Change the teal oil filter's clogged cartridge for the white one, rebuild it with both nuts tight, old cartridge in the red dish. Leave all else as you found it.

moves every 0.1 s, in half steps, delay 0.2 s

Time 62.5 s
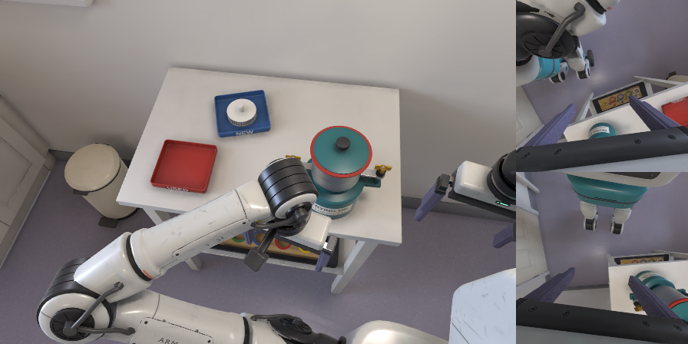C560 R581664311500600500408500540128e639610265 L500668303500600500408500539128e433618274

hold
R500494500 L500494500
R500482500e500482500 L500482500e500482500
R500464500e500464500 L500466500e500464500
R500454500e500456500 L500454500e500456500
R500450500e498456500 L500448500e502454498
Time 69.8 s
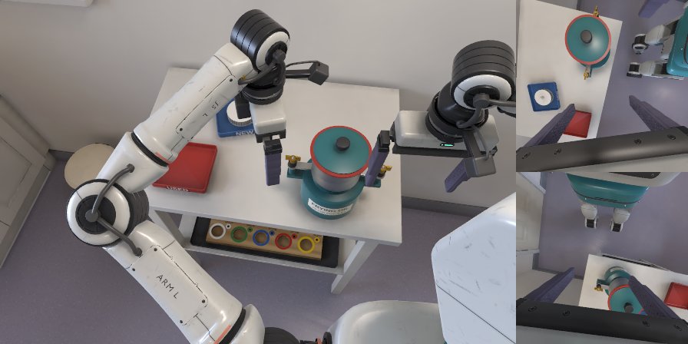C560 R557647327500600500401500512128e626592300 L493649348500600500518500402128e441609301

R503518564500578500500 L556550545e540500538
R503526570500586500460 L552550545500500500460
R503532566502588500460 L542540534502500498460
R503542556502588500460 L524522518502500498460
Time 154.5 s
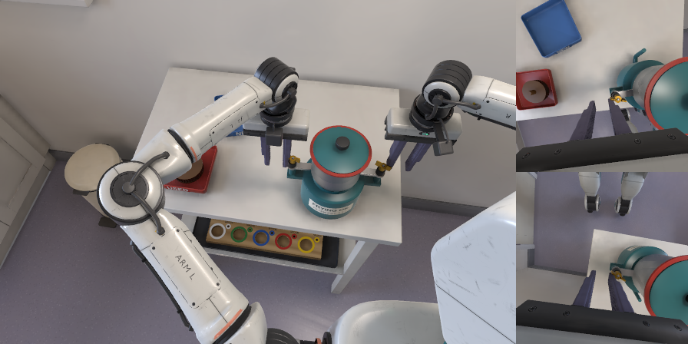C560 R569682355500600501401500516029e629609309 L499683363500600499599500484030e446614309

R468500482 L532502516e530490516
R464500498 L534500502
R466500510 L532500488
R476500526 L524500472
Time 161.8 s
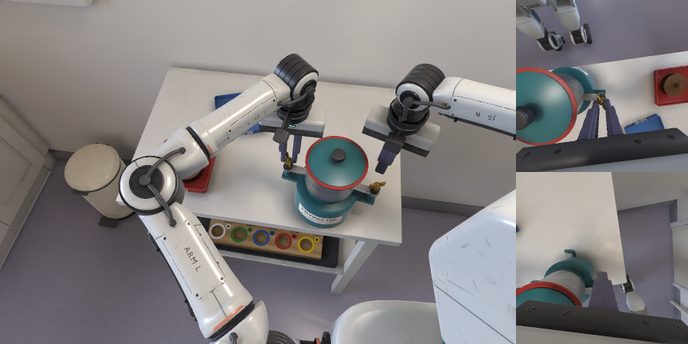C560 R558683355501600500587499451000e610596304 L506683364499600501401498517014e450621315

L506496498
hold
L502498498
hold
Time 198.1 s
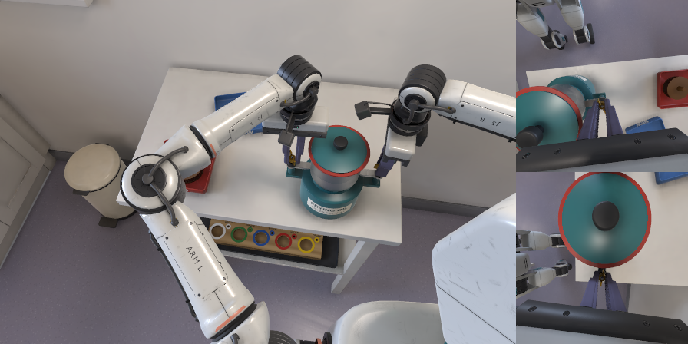C560 R559683355500600500537500593014e620612312 L508683363500600500401500514014e451620315

R498502502500608500500
R500502502502610500500
R500502498500608500500
R500500498500608500500
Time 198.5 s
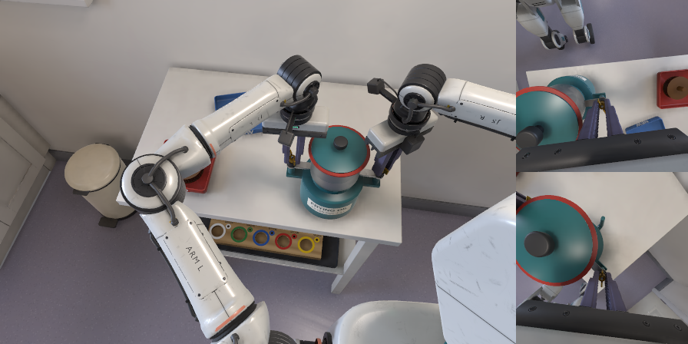C560 R559683355500600500593500537015e618608310 L508683363499600500401499514014e451620315

R498500498500602500500
R498500498500564500500
R498500498500526502500
hold
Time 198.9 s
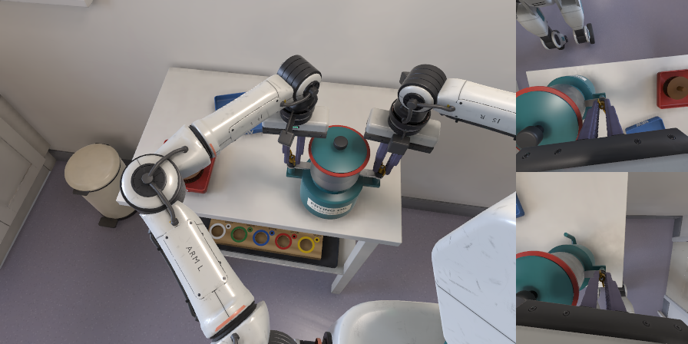C560 R559683355500600500592500461014e617604309 L508683363499600500401499514014e451620315

hold
R498500498500504500510 L500500500500502500510
hold
hold
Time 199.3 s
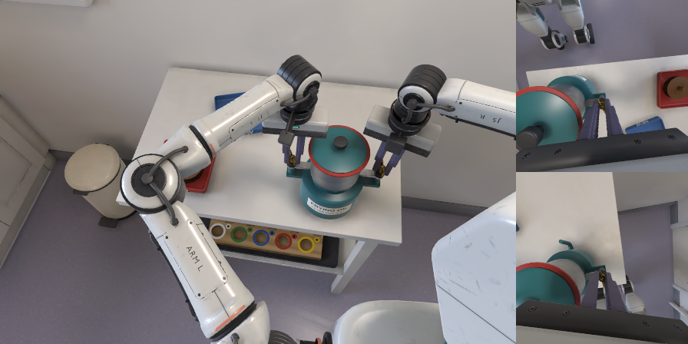C560 R559683355500600500588500452014e617604308 L508683363499600500401499514014e451620315

hold
R498500500500504502500
hold
hold
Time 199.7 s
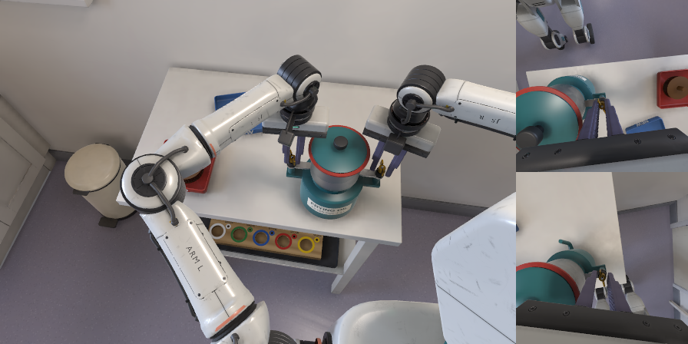C560 R559683355501600500588500452024e616604308 L508683363499600500401499514014e451620315

hold
hold
hold
R502498500 L500498500
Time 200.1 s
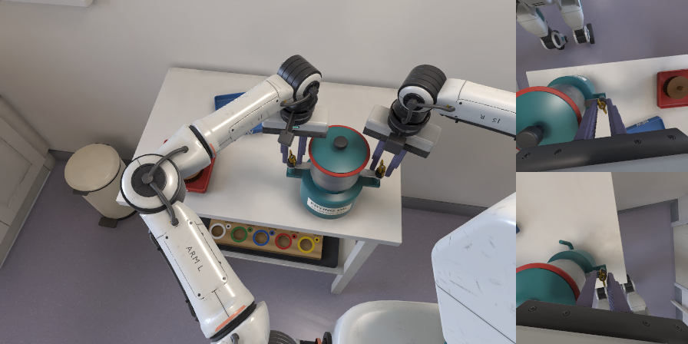C560 R559683355500600500587500451024e617604308 L508683363499600500401499514022e451620315

R502490500 L500488500
R502474498 L498474498
R506448494 L494448494
R516428486 L484426486
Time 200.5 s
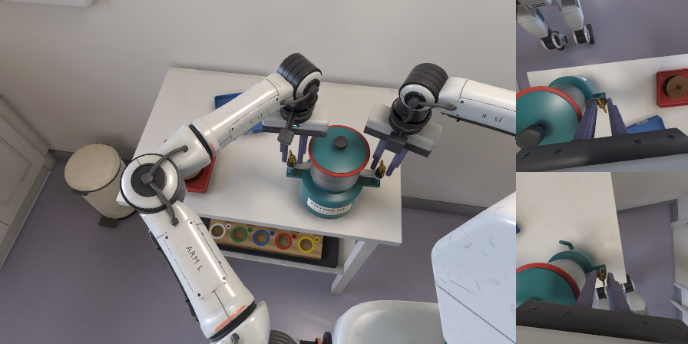C560 R559682355500600500587500451024e617604308 L508681363500600500401500515024e451619315

R538424468e538454466 L466418466
R559428449e561448455 L449420449
R571430439 L443426443
R573436439 L447436447
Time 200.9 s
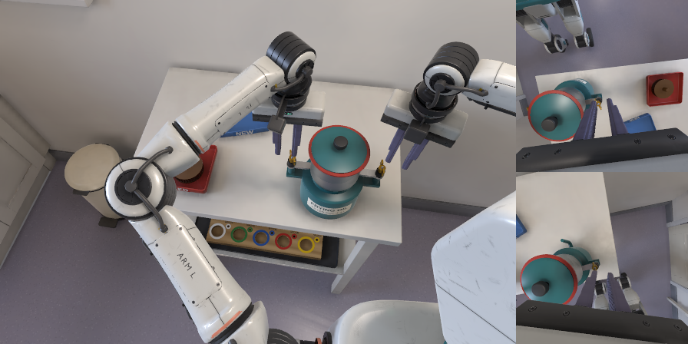C560 R565667350500600501587501451024e621596303 L502666358500600500401500515024e448615311

R557454453 L462458464498500500500
R538470468 L480478482
R518486486 L492494494
R506496496
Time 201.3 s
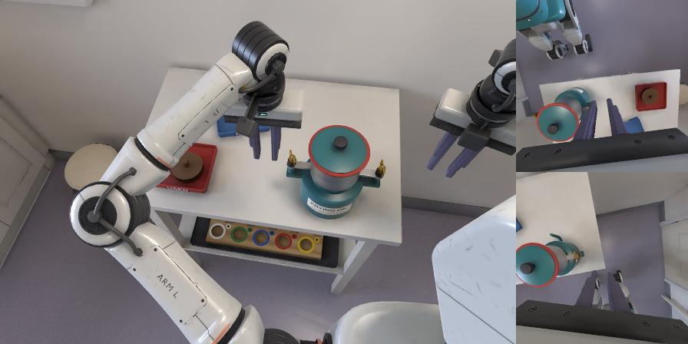C560 R577655339499600501587501451024e637588292 L493654349500600501401500514024e440613302

hold
hold
L500500500
hold
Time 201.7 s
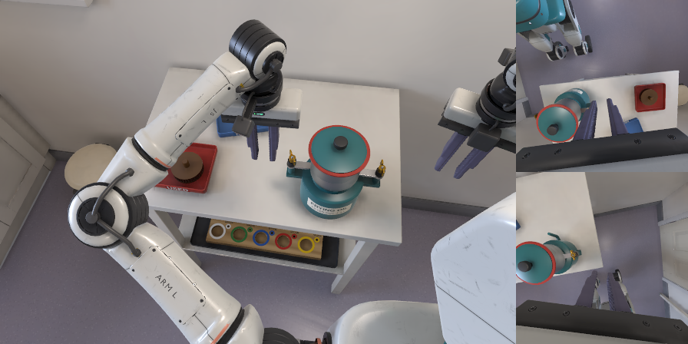C560 R580653337500600500587500451024e639588291 L492653348500600500401500514024e439613302

hold
hold
hold
hold
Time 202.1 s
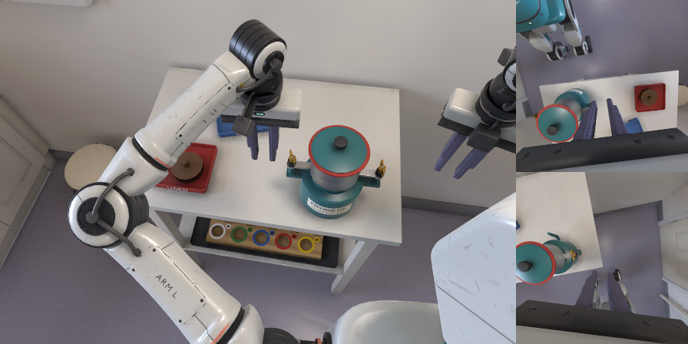C560 R580653337500600500587500451024e639588291 L492653348500600500401500514024e440613302

hold
hold
hold
hold
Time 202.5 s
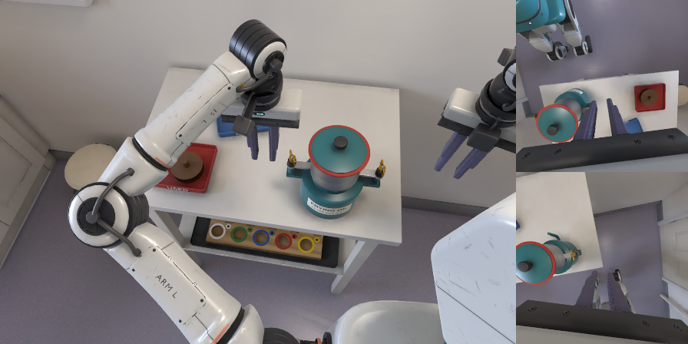C560 R580653337500600500587500451024e639588291 L492653348500600500401500514024e440613302

done
